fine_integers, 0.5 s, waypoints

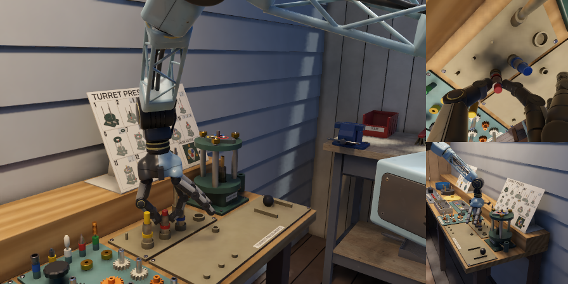R 754 274 65, -3 -7 -100, -32 -95 7, 16, tips 0 -20 175, 30 121 160, 0 19 177, -30 120 160. Camera -99 604 488, 85 -47 -24, -48 -88 2
75378,27368,6462,30304,-4921,-224,1566,0,-2013,17534,3034,12070,16033,0,1883,17729,-3034,12023,16038

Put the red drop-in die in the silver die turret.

75584,27107,11316,30260,-4774,-135,66,0,90,16601,3034,10595,17045,0,-1334,16120,-3034,10510,17062
